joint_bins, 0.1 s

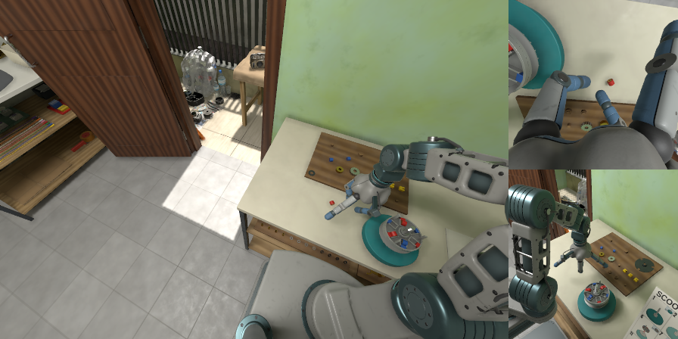R joints 58 -81 10 127 -2 44 -25, 414 -14 898, -4 2 -100, 64 77 -1, 20, tips 0 -20 157, 124 0 138, 0 19 158, -123 0 139. Torso joints 583. Base. Camera 5 192 1543, 51 23 -83, 41 -91 0

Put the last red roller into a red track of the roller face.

120 127 135 126 132 122 149 32 128 128 128 128 128 128 128 128 128 128 128 128 128 128 128 128
